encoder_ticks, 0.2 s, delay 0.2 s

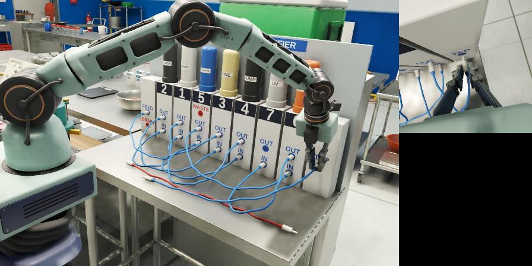R joints 43 59 5 60 16 43 -51, 640 -425 128, 42 -1 -91, 0 -100 1, 13. Torso joints 439. Base. Camera -316 -682 563, 76 55 -36, 60 -80 5
2540,2717,2110,2731,2231,2538,1467,13,439,0,0,2048

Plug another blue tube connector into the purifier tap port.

2540,2729,2114,2716,2229,2544,1459,0,439,0,0,2048
